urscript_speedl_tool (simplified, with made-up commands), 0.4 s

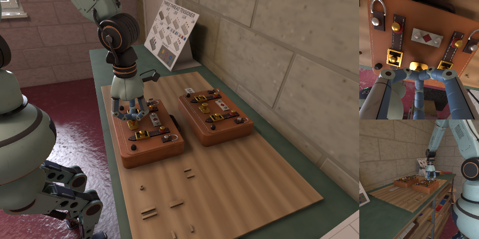R -133 404 503, 0 100 0, 9 0 -100, 0, tips 0 -6 132, 6 2 132, -5 3 132. Base. Camera 503, 2 63 78, 100 -3 0

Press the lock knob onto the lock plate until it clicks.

speedl(in_tool([-0.007, 0.001, -0.098, 0.00, 0.00, 0.00]), a=5)
rq_move(205)
set_thumb([0.000, -0.079, 0.026])
set_index([0.084, 0.048, 0.040])
set_middle([-0.087, 0.050, 0.037])
set_base([0.000, 0.000, 0.000])
